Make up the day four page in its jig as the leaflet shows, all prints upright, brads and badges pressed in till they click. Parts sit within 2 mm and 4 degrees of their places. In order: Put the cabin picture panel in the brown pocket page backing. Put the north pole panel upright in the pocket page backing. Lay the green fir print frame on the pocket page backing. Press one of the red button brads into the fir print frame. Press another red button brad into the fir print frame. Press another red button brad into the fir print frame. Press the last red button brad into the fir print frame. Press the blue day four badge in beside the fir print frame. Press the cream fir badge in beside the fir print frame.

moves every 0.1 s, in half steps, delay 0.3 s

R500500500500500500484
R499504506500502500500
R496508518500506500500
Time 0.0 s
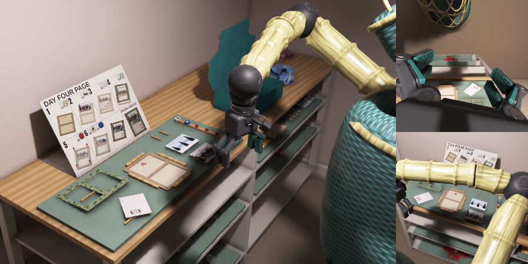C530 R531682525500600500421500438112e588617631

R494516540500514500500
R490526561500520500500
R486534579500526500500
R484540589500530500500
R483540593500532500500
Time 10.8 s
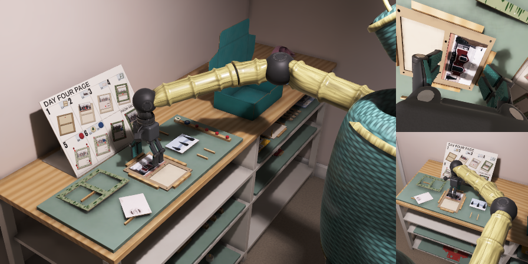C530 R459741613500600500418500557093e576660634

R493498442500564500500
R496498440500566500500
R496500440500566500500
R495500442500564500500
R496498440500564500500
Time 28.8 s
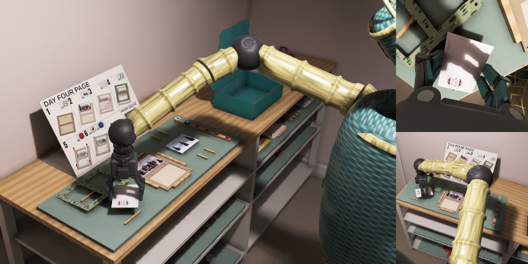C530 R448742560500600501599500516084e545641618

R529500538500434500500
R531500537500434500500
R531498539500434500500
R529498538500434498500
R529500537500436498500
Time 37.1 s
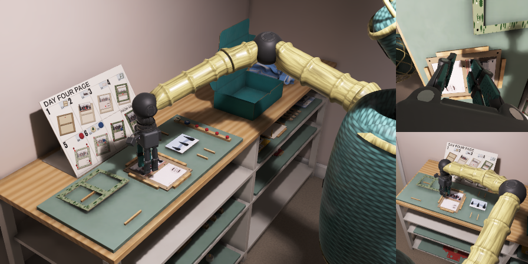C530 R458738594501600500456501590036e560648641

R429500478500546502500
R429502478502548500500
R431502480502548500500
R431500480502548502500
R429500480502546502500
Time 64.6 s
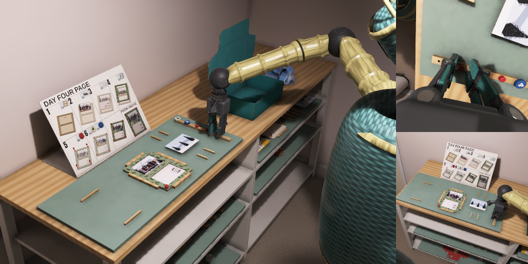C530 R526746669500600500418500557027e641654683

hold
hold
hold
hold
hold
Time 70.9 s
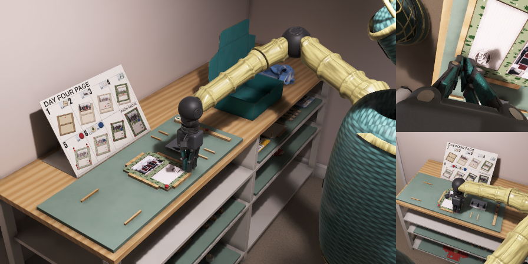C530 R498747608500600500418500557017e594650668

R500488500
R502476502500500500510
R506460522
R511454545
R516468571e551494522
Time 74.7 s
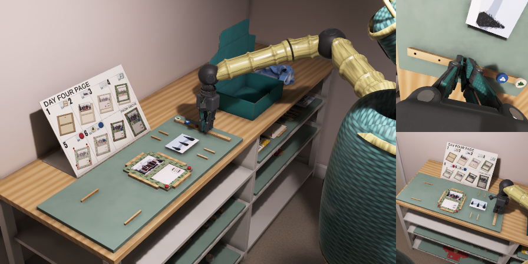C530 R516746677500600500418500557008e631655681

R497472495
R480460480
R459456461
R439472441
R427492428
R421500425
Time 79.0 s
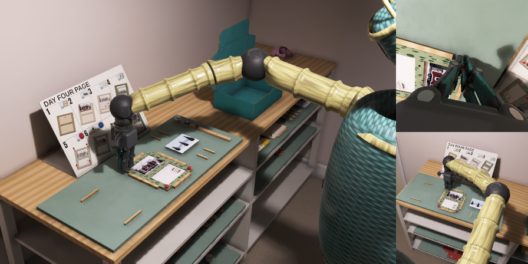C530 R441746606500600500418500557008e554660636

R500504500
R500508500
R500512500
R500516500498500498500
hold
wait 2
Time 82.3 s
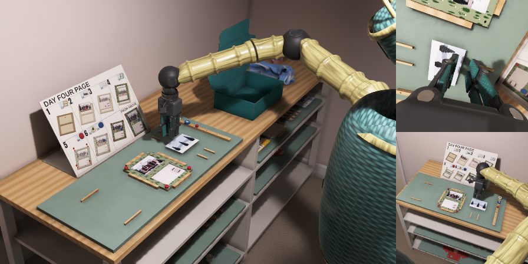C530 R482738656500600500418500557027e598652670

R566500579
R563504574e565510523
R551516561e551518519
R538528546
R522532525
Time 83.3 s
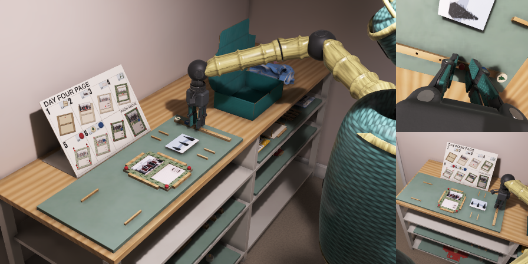C530 R506745683500600500418500557027e622657679

hold
R499500496
hold
hold
hold
R500498500500500500473
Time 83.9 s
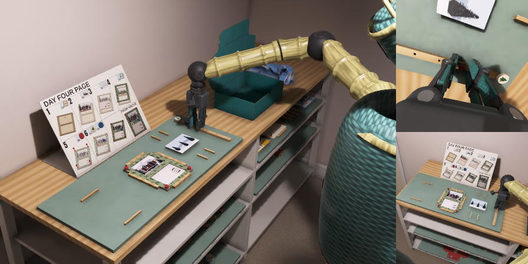C530 R506746683500600500418500557027e622657679

hold
hold
hold
hold
hold
hold
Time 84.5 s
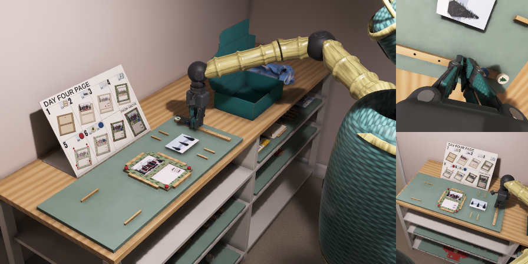C530 R506746684500600500418500557008e622657679

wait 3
R498486498
R495470495
R480458478
R464456458
R445472438
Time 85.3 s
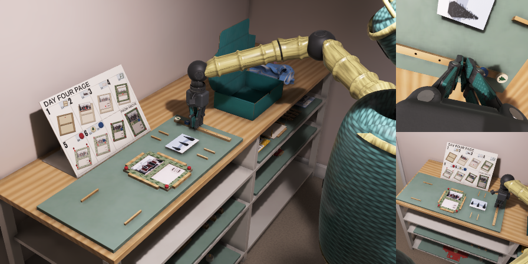C530 R505743683500600500418500557008e622655679

R431490425
R426500420
R426500420
R429500418
R428500420e427508465
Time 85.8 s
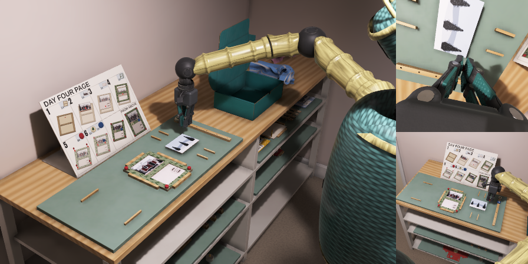C530 R490737667500600500418500557008e606652674

R426500420
R426500420
R432500423
R440500433
R458510455
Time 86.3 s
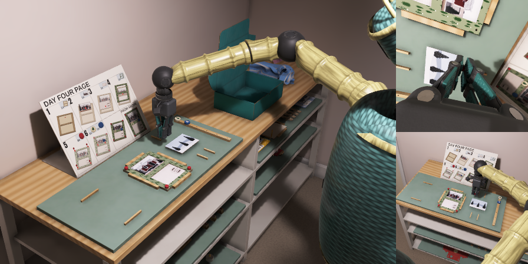C530 R469737645500600500418500557008e585653663

R478518475
R492518490
R498512498
R500506498
hold
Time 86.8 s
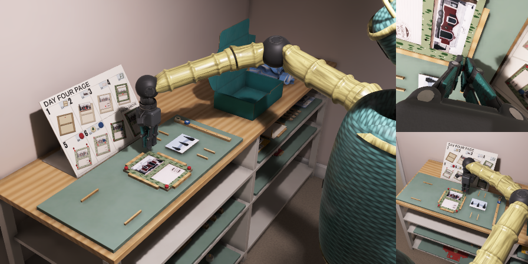C530 R459741634500600500418500557008e575655656

hold
R502500502
hold
hold
hold
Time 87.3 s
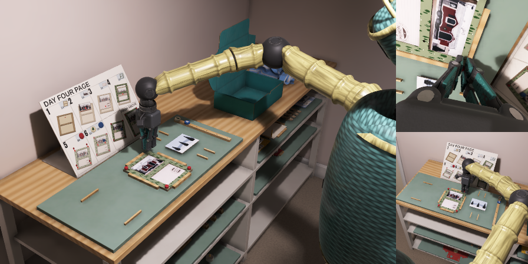C530 R459741634500600500418500557008e574655656

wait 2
R502504498
R503510496
R502512498
R500512500
R500512500
R500510500
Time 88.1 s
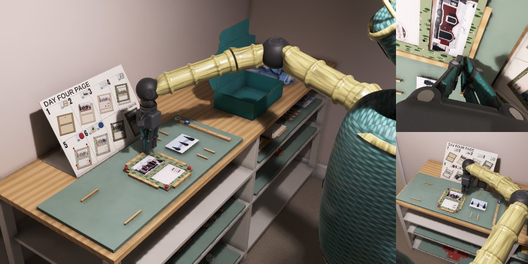C530 R460743634500600500418500557008e575656656

R500508500502498500500
R500506498
R500504498
hold
hold
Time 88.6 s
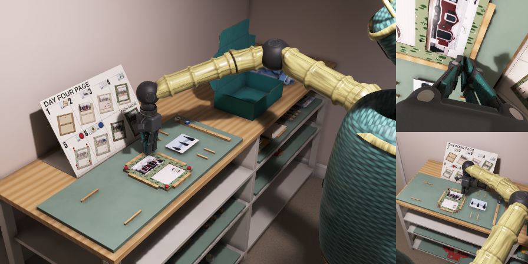C530 R460746634500600501417499556008e574657656

hold
R500504500
R500508500
R500510498
R500514498
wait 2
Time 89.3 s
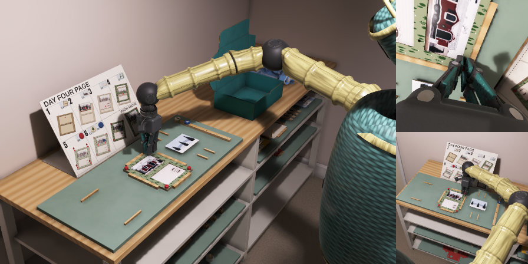C530 R460747634500600501417499556008e574658656

R498514498
hold
hold
R498508498
R498502498
hold
R500502498500500498510
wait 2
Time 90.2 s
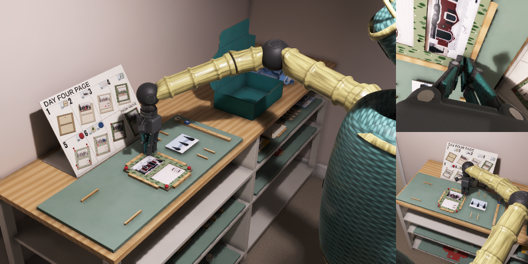C530 R460747634500600501417499556008e574658656

hold
hold
hold
R500500502
R500492502
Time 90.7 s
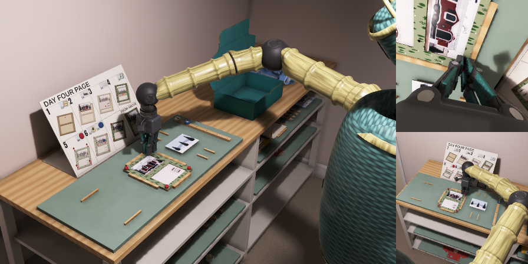C530 R460747634500600501417500556008e574658655

R502478502500500500519
R511460515
R522452535
R537468560
R548490577
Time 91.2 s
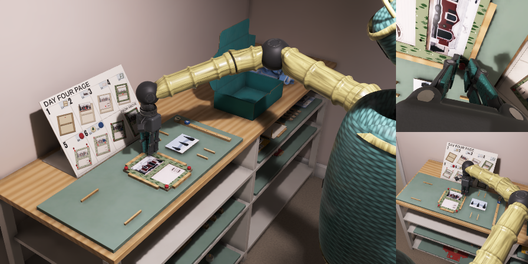C530 R460743634500600501417500556037e576655656

R550500584
R551500582
R551498582500502500500
R552498584
R554500586
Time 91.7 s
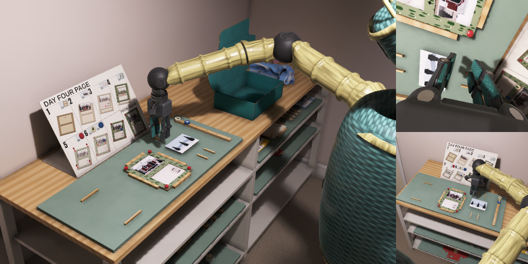C530 R472738653500600501417500556037e590653666

R552500584
R551500582e552512525
R549502581500500500500
R543514568
R533526549
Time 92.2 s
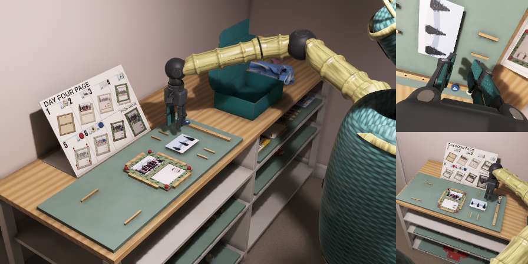C530 R487738676500600500418500557037e606654674

R517532526
R504528509
R500518502
R500510500
hold
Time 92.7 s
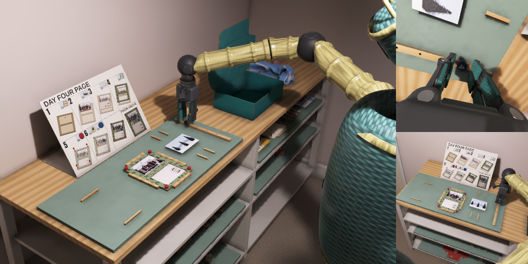C530 R496744690500600500418500557037e612658676

R500502498
hold
R498500498
hold
hold
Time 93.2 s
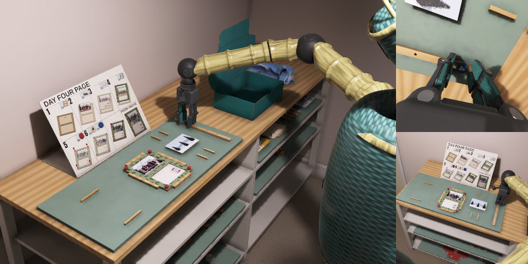C530 R496746690500600500418500557037e611659676

hold
hold
hold
R504498501
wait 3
R500500502
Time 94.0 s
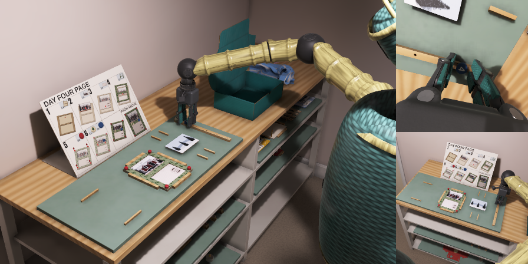C530 R496746691500600500418500557037e612659677

hold
R502498502
hold
hold
hold
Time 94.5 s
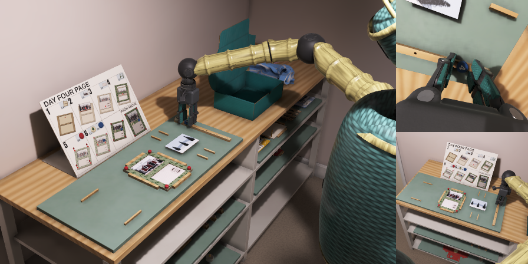C530 R496746691500600500418500557037e612659677

hold
hold
hold
R498500498
hold
hold
R500498498
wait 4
R502498498
R502498498500500500476
R500498500
hold
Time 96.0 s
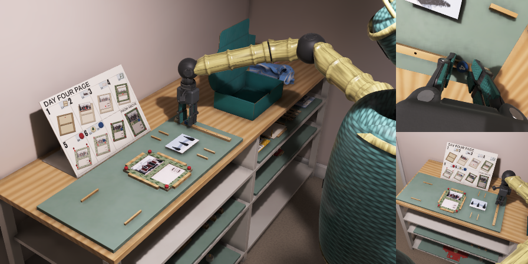C530 R496746691500600500418500557037e612659677

hold
hold
R500500498
hold
hold
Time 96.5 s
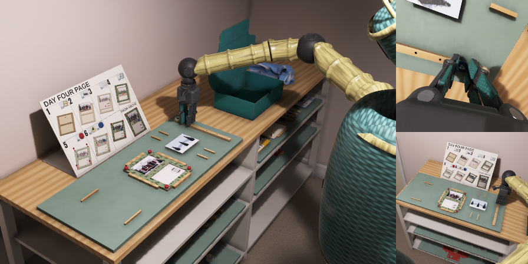C530 R496746691500600500418500557022e612658677

R500486498
R499472494
R493458472
R484456446
R478470418
R473490401
R472498396
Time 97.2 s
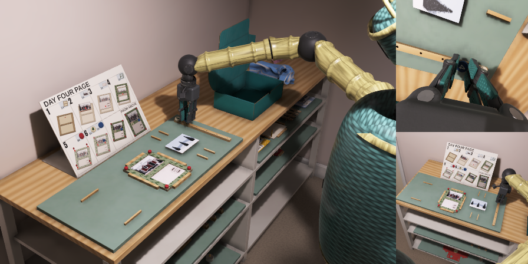C530 R495739687499600500418499557022e612654676

R472500394
R472500394
R472500394e459498482
R472498394e455498479
R472500396e454496476
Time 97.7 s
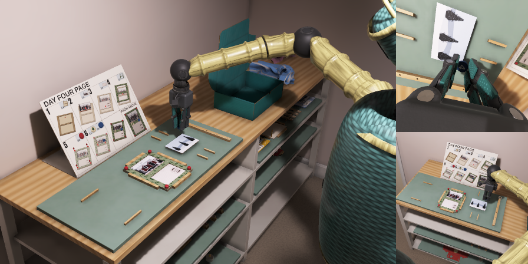C530 R488737660500600501418499557022e603650672

R472498394e452496474
R472500396
R475500403
R478502416
R485512444
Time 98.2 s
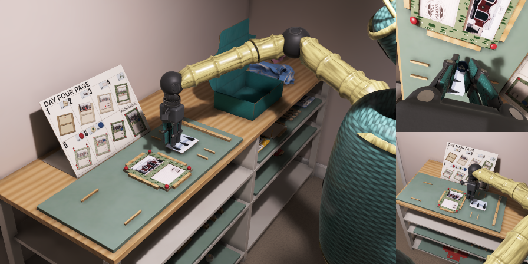C530 R480737631500600501418500557022e589649665

R492520470
R496520487
R499512496
R500504498
hold
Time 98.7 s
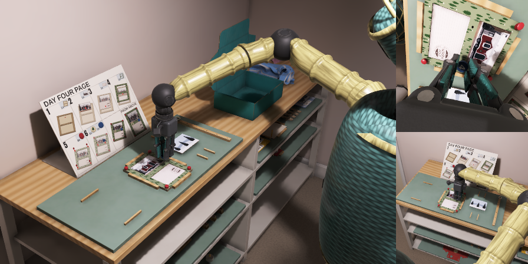C530 R475740615500600500418500557022e582650660

hold
R502500502
hold
R500500500
hold
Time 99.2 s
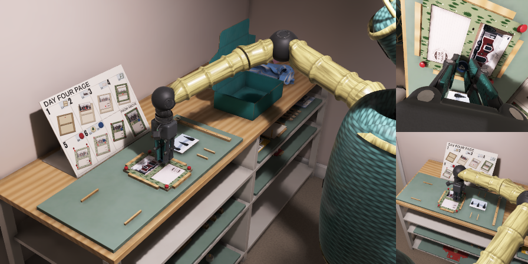C530 R475741615500600500418500557022e582650660

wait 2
R500504500502498500500
R500510502502496502500
R500512500
R502510500
R500510500
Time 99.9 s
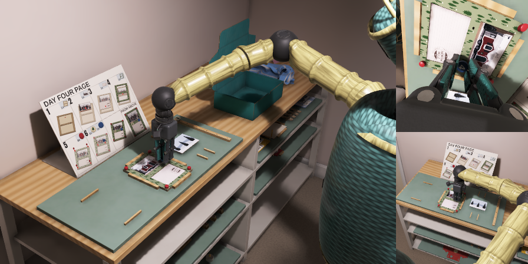C530 R475742615499600501417499556022e582651660

R500512500
R500510500
R500510500
hold
hold
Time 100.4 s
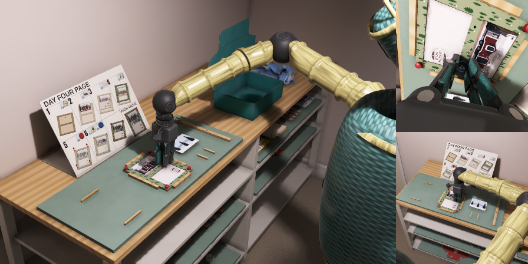C530 R475745615499600501417498555022e582652660

hold
R500506498
R500512500
R500516500
R500520500
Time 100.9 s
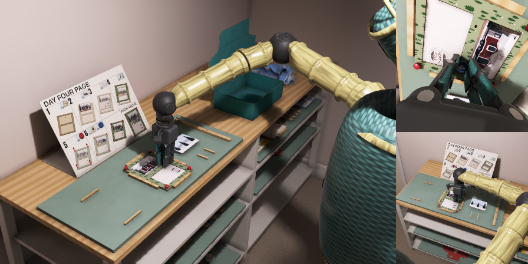C530 R475746615499600501417498555022e581653660

hold
R500518500
R500516500500500498500
hold
hold
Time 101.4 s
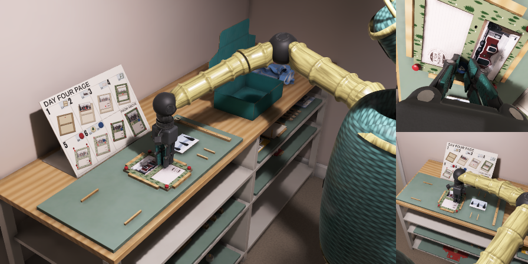C530 R475747615498600501417498555021e581653660

R500510500
R500504500
R500502500
R500502500500500500511
hold
hold
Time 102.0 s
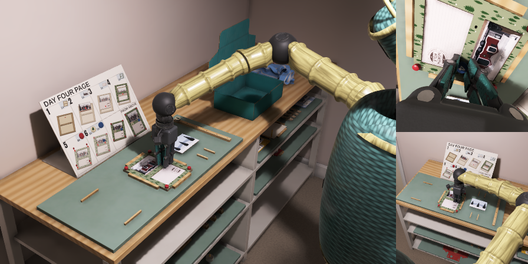C530 R475747615499600501417499555021e581653660

hold
hold
R500490500
R500480500
R500474498
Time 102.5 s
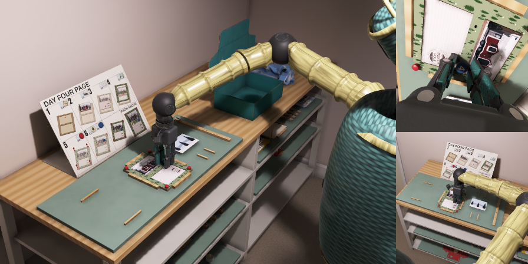C530 R475747615499600501417499555032e581653660

R500478498
R498486500
R498494500498500498500
hold
hold
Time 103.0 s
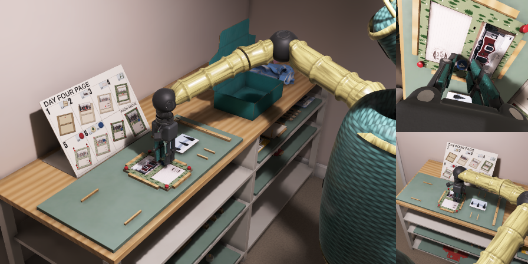C530 R475742615499600501417499555032e582650660

R500500498
hold
R500500500500500500468
hold
hold
hold
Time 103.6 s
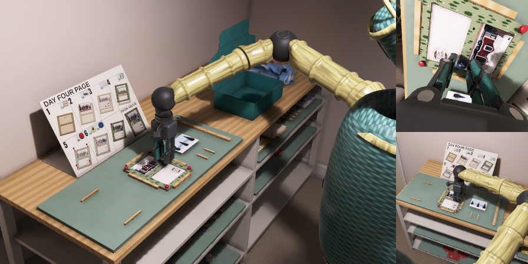C530 R475742615500600500417500555029e581650660

hold
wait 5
R498508498
R498514498
R500516498
R500516498
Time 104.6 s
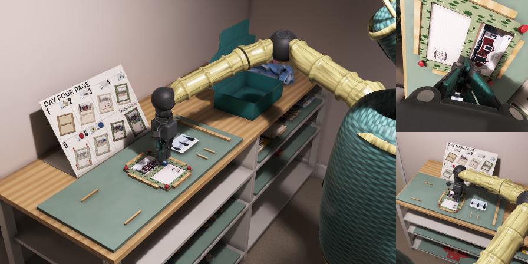C530 R475742615500600500417500555000e581651660

R500514498
R500512500
R500514500
R500518500
R500522500
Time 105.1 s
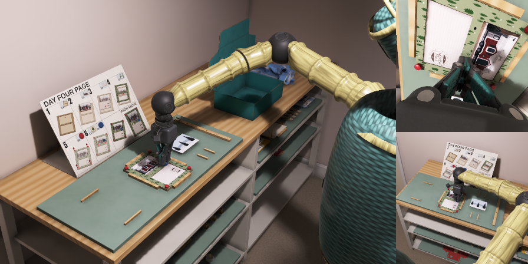C530 R475746615500600500417500555000e581652660

R500524500
R498524500
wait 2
R498518500
R498508500
R498500500
R498492500
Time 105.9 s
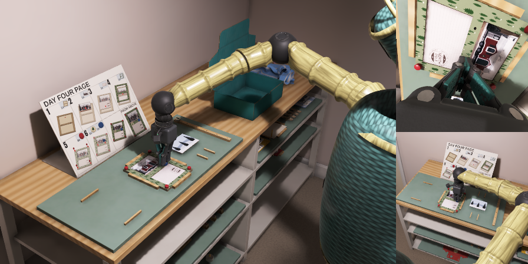C530 R475746615500600500417500555000e580652659

R500488500
R502486500
R502480500
R501472504500500500537
R503462525
